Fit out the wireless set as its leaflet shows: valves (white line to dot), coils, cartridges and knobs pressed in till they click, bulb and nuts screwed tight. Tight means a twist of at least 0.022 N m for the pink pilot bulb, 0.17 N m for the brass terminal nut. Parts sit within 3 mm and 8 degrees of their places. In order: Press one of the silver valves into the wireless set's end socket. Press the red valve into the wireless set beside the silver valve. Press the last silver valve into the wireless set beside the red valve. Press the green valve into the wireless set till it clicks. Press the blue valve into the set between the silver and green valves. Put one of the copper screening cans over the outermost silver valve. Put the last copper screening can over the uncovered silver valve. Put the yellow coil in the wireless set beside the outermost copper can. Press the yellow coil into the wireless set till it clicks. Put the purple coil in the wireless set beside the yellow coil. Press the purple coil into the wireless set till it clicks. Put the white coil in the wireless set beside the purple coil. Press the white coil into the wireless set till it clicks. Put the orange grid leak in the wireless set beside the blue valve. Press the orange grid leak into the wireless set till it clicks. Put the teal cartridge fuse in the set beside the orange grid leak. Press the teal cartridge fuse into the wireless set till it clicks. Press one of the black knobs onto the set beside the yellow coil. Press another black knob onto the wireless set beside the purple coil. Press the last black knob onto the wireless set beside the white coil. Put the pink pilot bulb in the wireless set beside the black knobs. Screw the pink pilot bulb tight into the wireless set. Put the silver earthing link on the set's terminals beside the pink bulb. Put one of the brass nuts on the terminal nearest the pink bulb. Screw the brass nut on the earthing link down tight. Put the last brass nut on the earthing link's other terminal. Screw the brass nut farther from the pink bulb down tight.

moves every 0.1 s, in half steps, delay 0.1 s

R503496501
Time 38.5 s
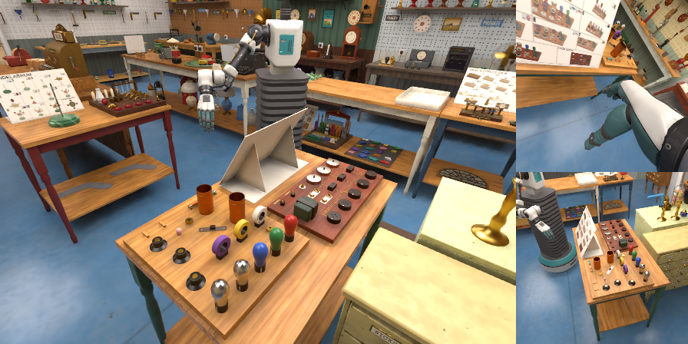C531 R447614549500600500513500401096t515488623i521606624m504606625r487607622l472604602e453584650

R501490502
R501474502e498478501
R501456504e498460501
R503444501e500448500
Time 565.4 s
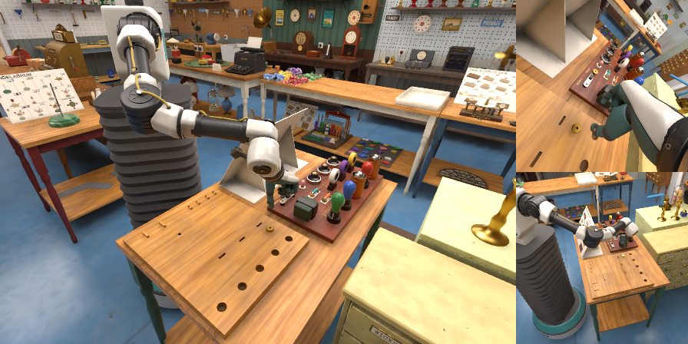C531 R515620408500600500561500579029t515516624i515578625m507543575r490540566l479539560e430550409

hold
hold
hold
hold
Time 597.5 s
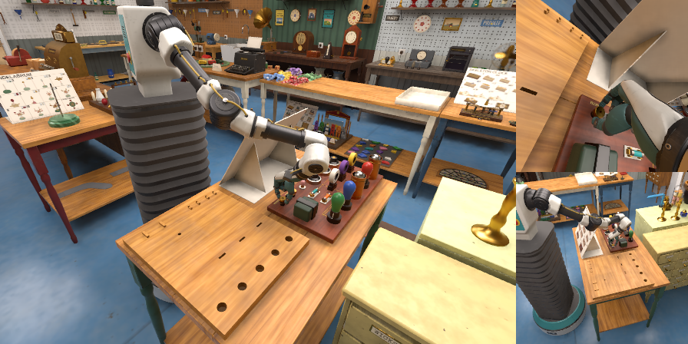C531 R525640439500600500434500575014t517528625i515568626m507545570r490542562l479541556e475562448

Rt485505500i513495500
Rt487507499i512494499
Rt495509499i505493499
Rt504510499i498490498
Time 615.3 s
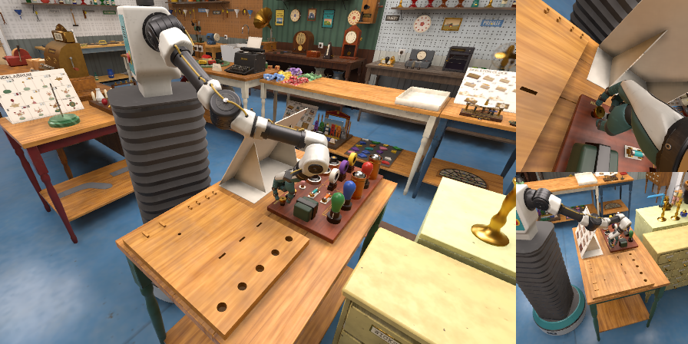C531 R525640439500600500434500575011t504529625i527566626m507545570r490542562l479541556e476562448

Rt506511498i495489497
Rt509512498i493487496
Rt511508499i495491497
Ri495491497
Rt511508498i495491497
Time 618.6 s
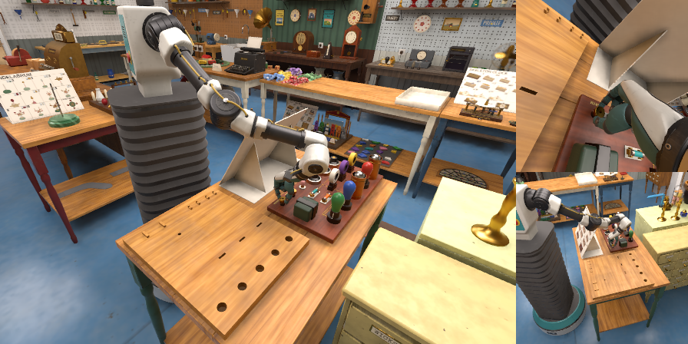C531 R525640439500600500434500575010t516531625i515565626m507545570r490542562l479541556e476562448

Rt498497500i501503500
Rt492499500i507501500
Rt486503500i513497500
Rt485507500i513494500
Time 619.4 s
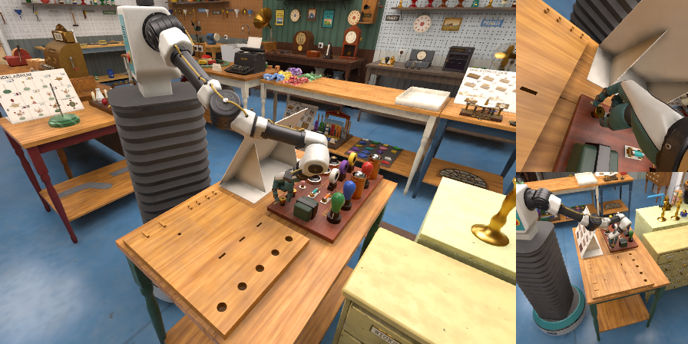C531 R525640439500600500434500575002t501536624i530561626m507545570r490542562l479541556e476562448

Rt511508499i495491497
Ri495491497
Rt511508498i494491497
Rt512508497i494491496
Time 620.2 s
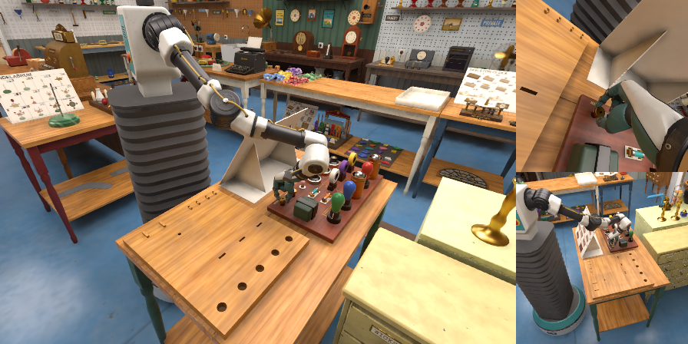C531 R525640439500600500434500575007t510532624i521564626m507545570r490542562l479541556e476562448

Rt508514496
Rt503499500i498501500
Rt502496499i499504500
Rt500496500
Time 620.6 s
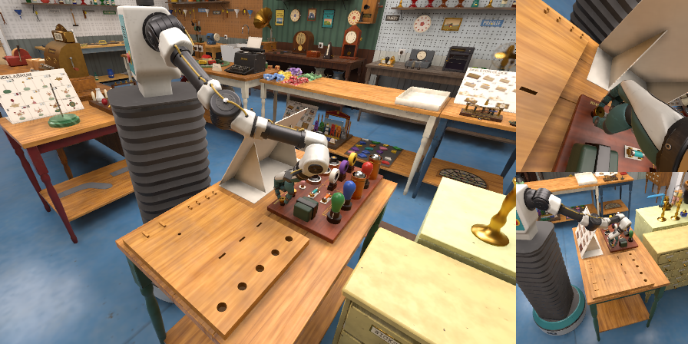C531 R525640439500600500434500575010t517531625i515566626m507545570r490542562l479541556e476562448

Rt495498500i505502500
R495496504t488501500i511499500
Rt485505500i514495500
Rt488508500i510493500
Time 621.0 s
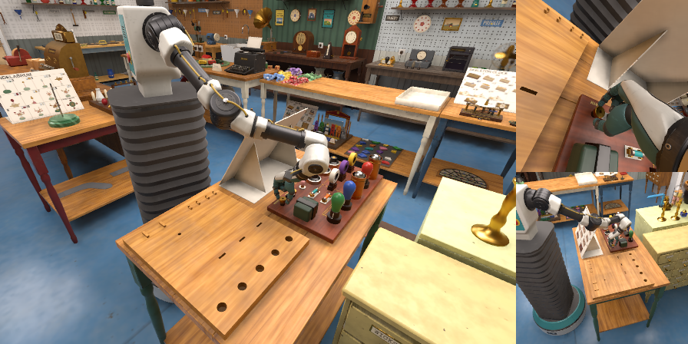C531 R525640439500600500434500575014t511528624i521568626m507545570r490542562l479541556e476562448

Rt497509499i503492499
Rt505511499i496489498
Rt510512498i494487497
Rt511508499i494491497
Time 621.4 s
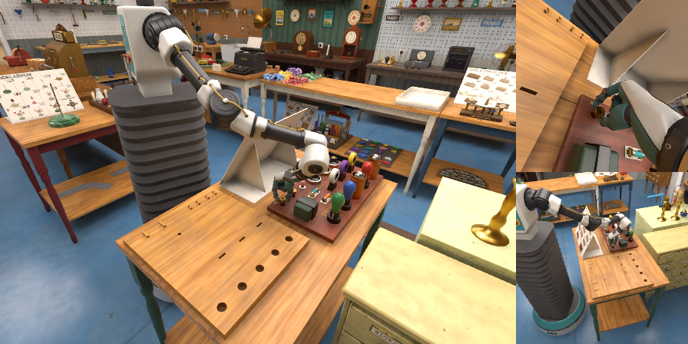C531 R525641439500600500434500575001t502536624i529560625m507545570r490542562l479541556e475562448

Rt511508499
Rt511508498
Rt511509497i495491496
Rt512510497i494491496
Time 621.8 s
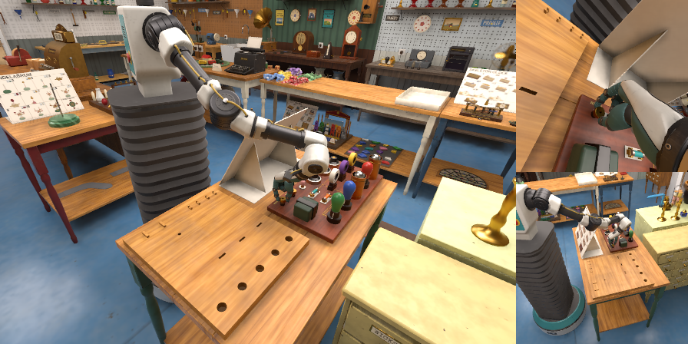C531 R525640439500600500434500575003t504535625i526560626m507545570r490542562l479541556e475562448

Rt512511496i493490496
Rt512512496i494489496
Rt511513496i496488496
Rt509514496
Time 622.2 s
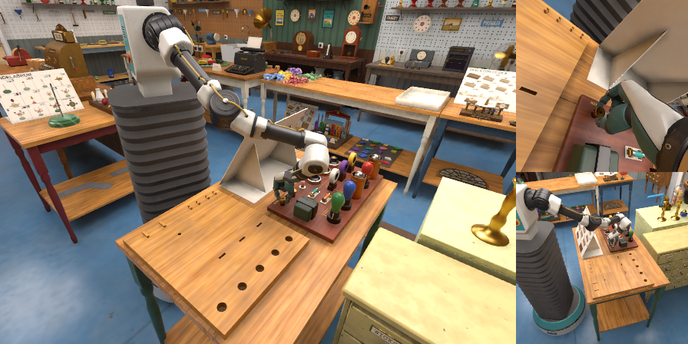C531 R525641439500600500434500575008t511531624i518564626m507545570r490542562l479541556e475562448

Rt504501499i498501500
Rt503498499i499504500
Rt502496499i499504500
Rt497497500i502503500
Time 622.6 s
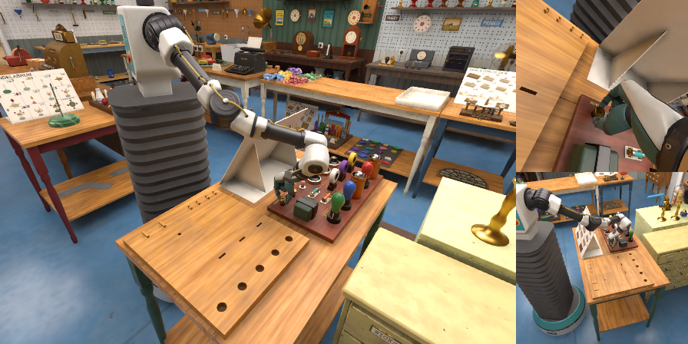C531 R525641439500600500434500575011t516529624i515566626m507545570r490542562l479541556e475562448

Rt490500500i508500500
Rt485504500i513496500
Rt486507500i513494500
Rt494508500i507493500
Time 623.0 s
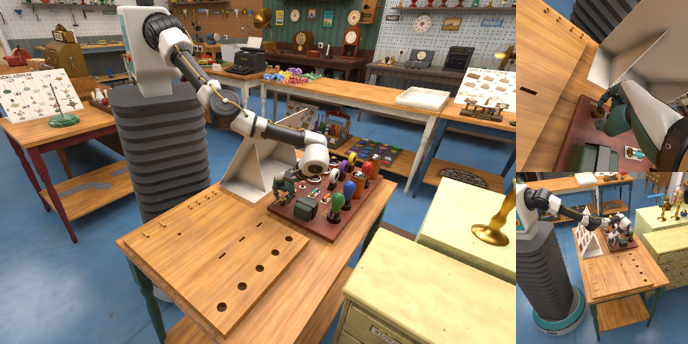C531 R525641439500600500434500575013t507528624i523567626m507545570r490542562l479541556e475562448

Rt503510500i499491499
Rt509512499i494488497
Rt510512498i494488496
Rt511508499i495491497
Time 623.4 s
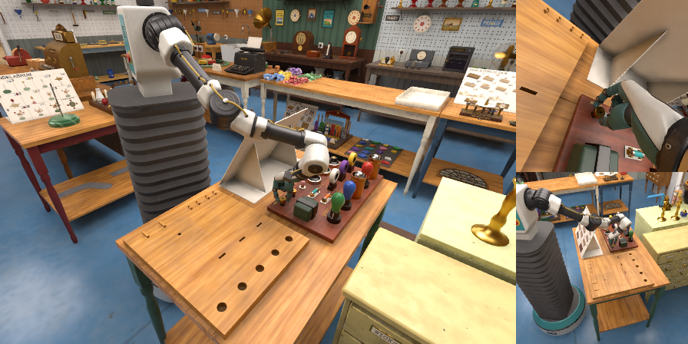C531 R525641439500600500434500575001t502536625i528560626m507545570r490542562l479541556e475562448

Rt511508498i495491497
Rt511508498i494491497
Rt512509497i494491496
Rt512510497i494490496
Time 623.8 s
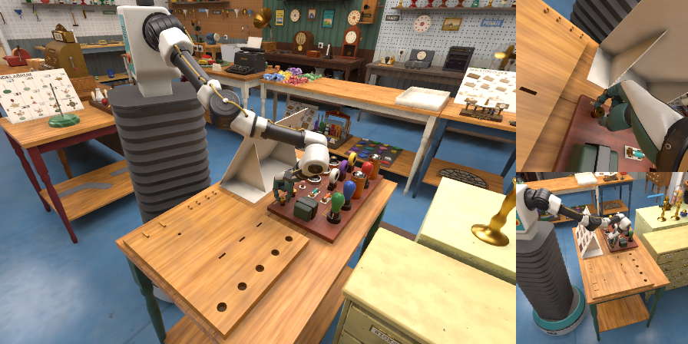C531 R525641439500600500434500575004t505534625i526561626m507545570r490542562l479541556e475562448

Rt512512496i494489496
Rt511513496
Rt510514495i497488496
hold
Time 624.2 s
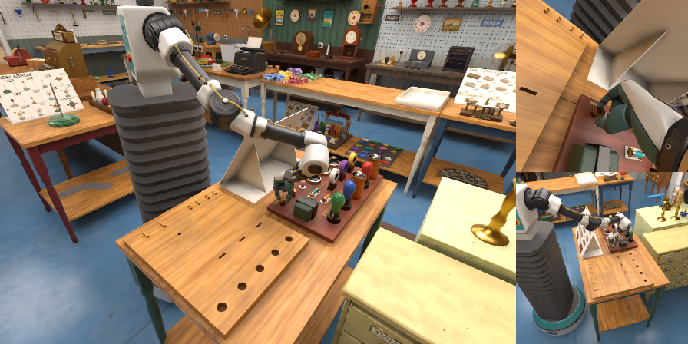C531 R525641439500600500434500575009t512531625i518564626m507545570r490542562l479541556e475562448

Rt503499500i498502500
Rt502496500i499505500
Rt500496500i501504500
Rt493498500i506502500
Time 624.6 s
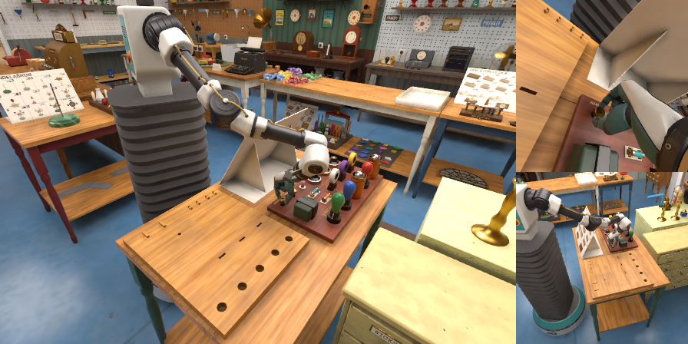C531 R525641439500600500434500575012t517529625i515567626m507545570r490542562l479541556e475562448

Rt487502500i512498500
Rt485506500i514494500
Rt490508499i509493499
Rt499509499i502491499
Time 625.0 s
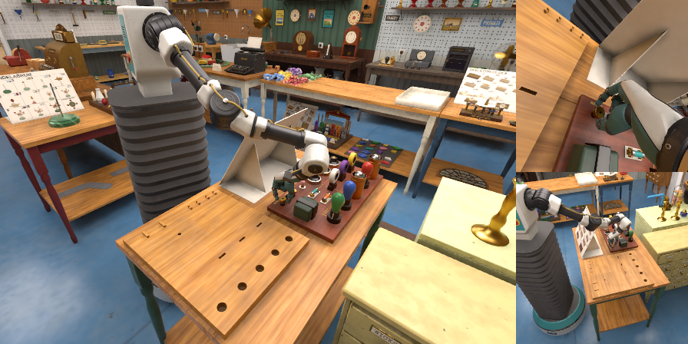C531 R525641439500600500434500575012t504529625i527566626m507545570r490542562l479541556e475562448

Rt506512499i495489498
Rt510512498i494488497
Rt511509499i495491497
Ri495491497
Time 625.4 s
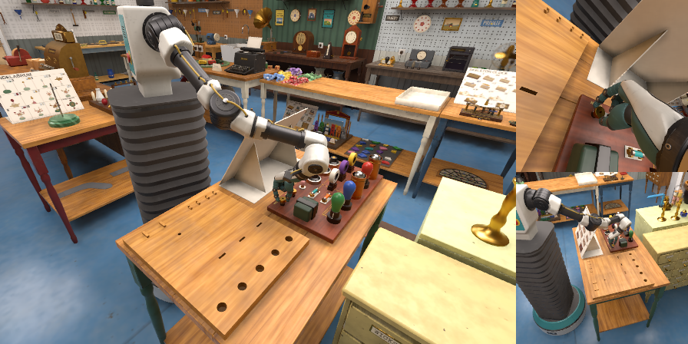C531 R525640439500600500434500575001t503536624i528559626m507545570r490542562l479541556e475562448

Rt511508498i494491496
Rt512509497i494491496
Ri494491496
Rt512511496i494490496
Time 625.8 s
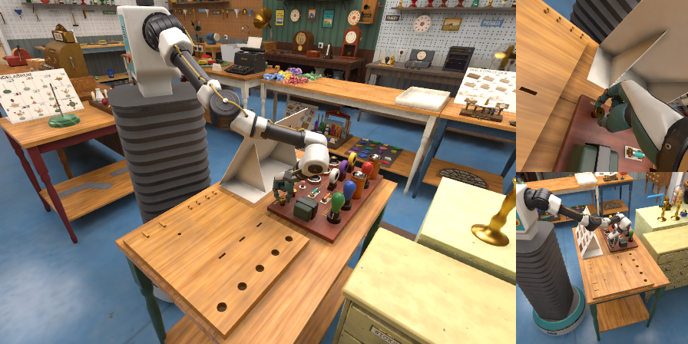C531 R525641439500600500434500575005t506533624i524562626m507545570r490542562l479541556e475562448

Rt512512496i494489496
hold
Rt509514496
Rt504500499i498501500
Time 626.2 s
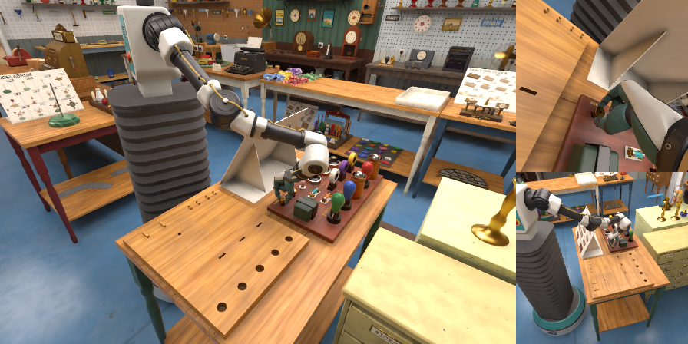C531 R525641439500600500434500575009t514531625i516564626m507545570r490542562l479541556e475562448

Rt503497499i498504500
Rt502496500i499504500
Rt496498500i503503500
Rt489501500i510500500
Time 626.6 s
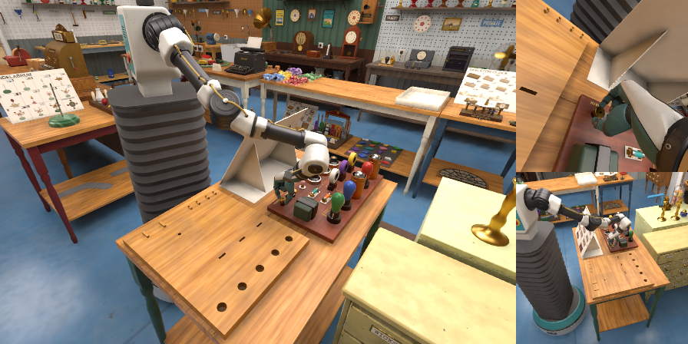C531 R525641439500600500434500575014t517527624i515568626m507545570r490542562l479541556e475562448

Rt485505500i514496500
Rt487507500i512493500
Rt495508500i505492500
Rt504511499i498490498
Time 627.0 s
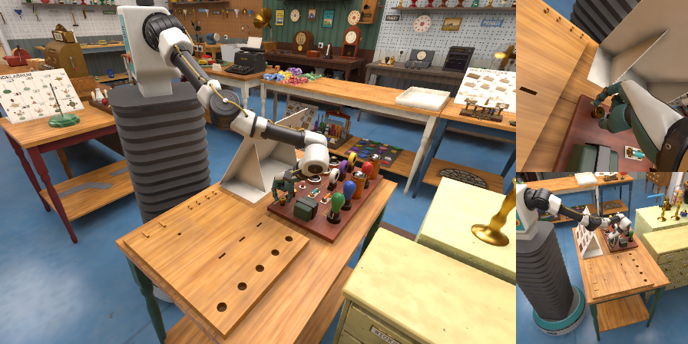C531 R525641439500600500434500575007t501532624i530563626m507545570r490542562l479541556e475562448

Rt509512498i493488496
Rt511509499i494491497
Rt511508499
Ri496491497
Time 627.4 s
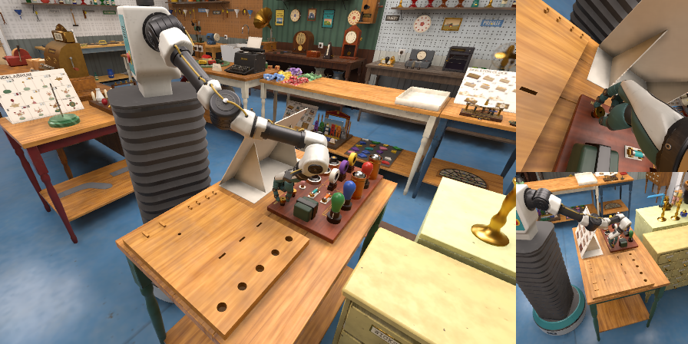C531 R525641439500600500434500575002t503536624i527560626m507545570r490542562l479541556e475562448

Rt511509498i495491497
Rt512509497i494491496
Rt513510496i494490496
Rt513511496i494489496
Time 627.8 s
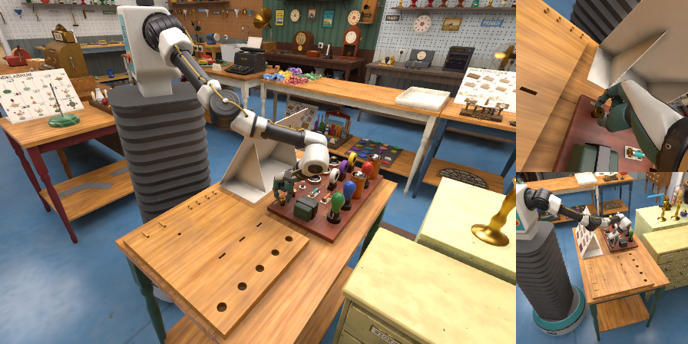C531 R525641439500600500434500575006t507533625i523562626m507545570r490542562l479541556e475562448

Ri495488496
Rt510514495
Rt505501500i497501500
Rt503498500i498503500
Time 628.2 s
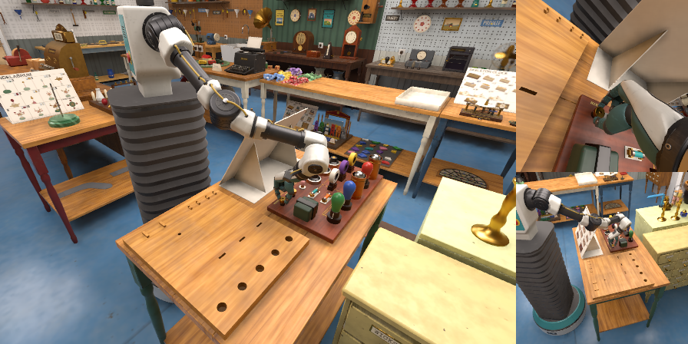C531 R525641439500600500434500575009t516530625i516564626m507545570r490542562l479541556e475562448

Rt502496500i499505500
Rt498497499i501503499
Rt491499500i507501500
Rt486503500i513497500
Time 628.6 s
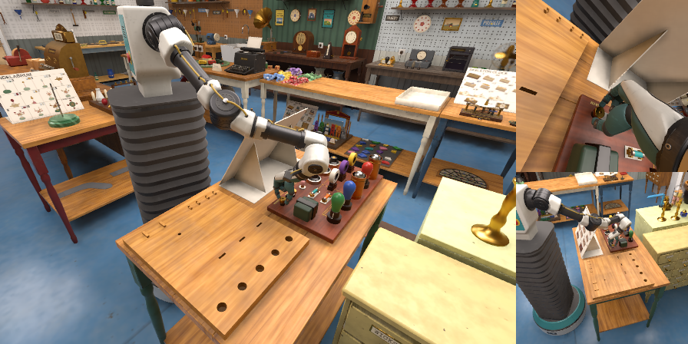C531 R525641439500600500434500575015t516527624i516569625m507545570r490542562l479541556e475562448

Rt486507500i514494500
Rt492508499i508493499
Rt500510499i500491499
Rt507512499i494488498
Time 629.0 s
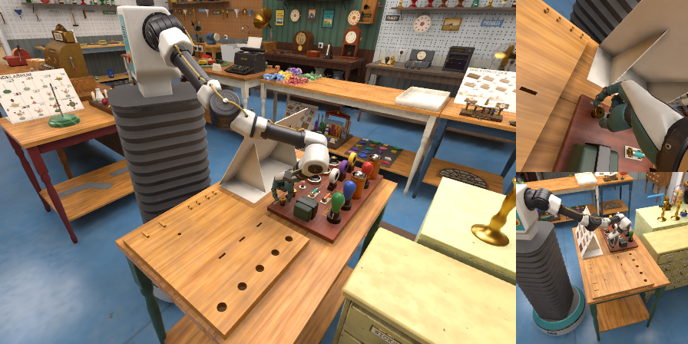C531 R525641439500600500434500575005t501534624i531562625m507545570r490542562l479541556e475562448

Rt510512498i494488497
Rt511508499i495491497
Ri495491497
Rt511508498i494491496
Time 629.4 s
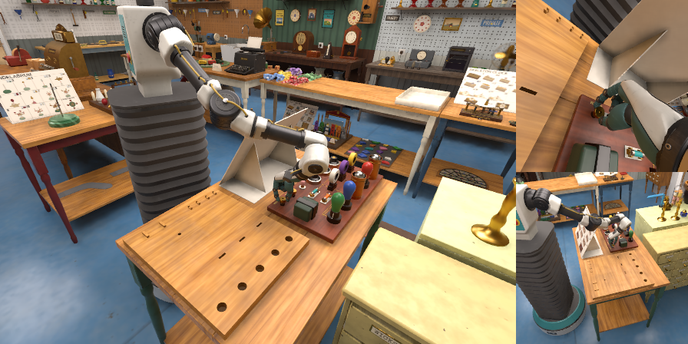C531 R525640439500600500434500575002t504536624i527560626m507545570r490542562l479541556e475562448

Rt512509497i494491496
Rt512510497i494491496
Rt512511496i494490496
Rt512512496i495489496
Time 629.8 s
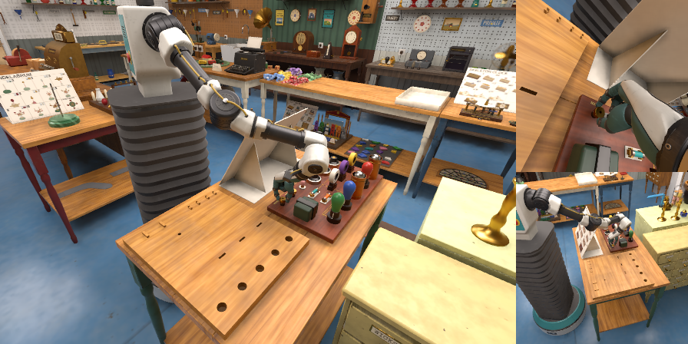C531 R525641439500600500434500575007t508532625i522563626m507545570r490542562l479541556e475562448

Ri497488496
Rt509514496
Rt503499499i498502500
Rt502496499i498505500
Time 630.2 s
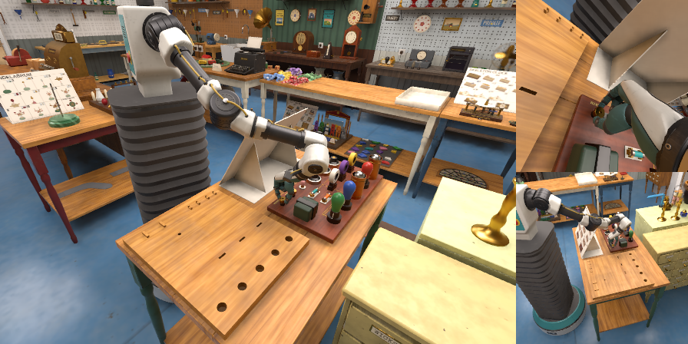C531 R525641439500600500434500575009t516531625i516564626m507545570r490542562l479541556e475562448

R496496501i499504500
Rt495498500i505502500
Rt488502500i511499500
Rt485506500i514495500
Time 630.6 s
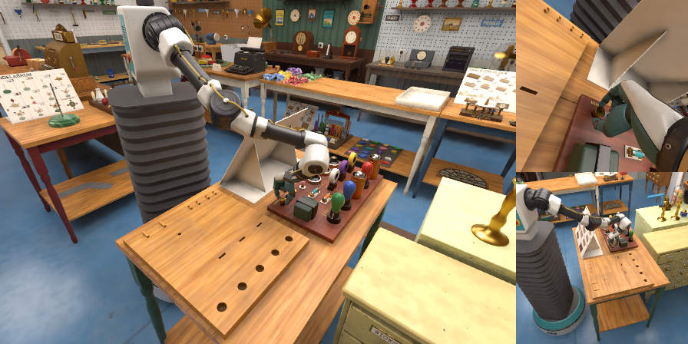C531 R525641439500600500434500575015t514527624i518569626m507545570r490542562l479541556e476562448

Rt489508500i511493500
Rt497508500i504492499
Rt505511499i496489498
Rt509512499i493487497
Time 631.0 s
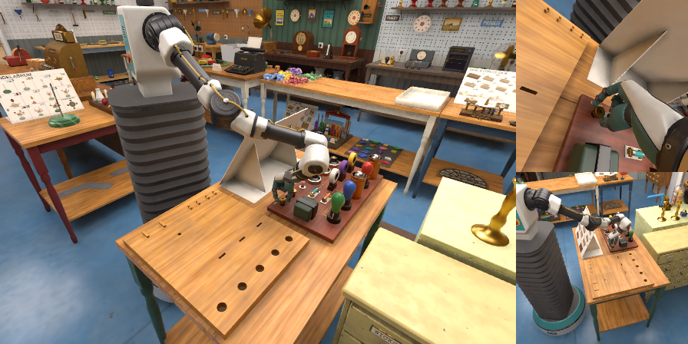C531 R525641439500600500434500575002t502535624i530560625m507545570r490542562l479541556e476562448

Rt511508499i494491497
Ri495491497
Rt511508498i495491496
Rt511509497i494491496
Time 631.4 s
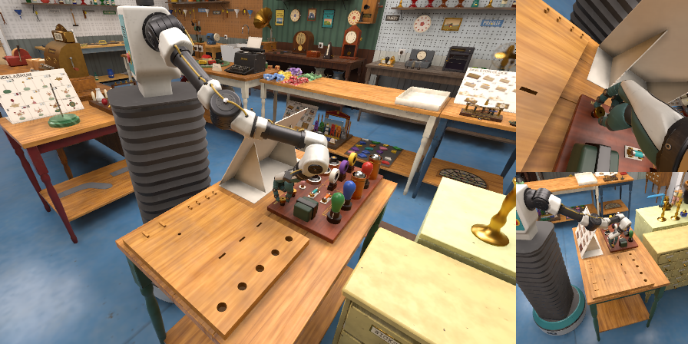C531 R525641439500600500434500575002t504535624i527560626m507545570r490542562l479541556e476562448

Rt512510497i494491496
Rt512511496i494490496
Rt512512496i495489496
Rt511513496i496488496
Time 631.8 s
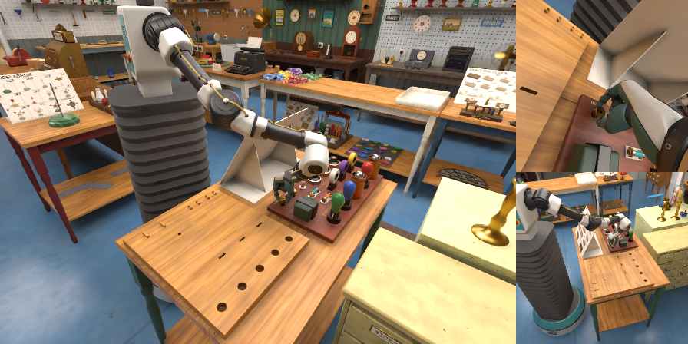C531 R525641439500600500434500575008t509532624i520564626m507545570r490542562l479541556e476562448

hold
Rt504500500i497500500
Rt503497499i498503500
Rt502496499i499504500
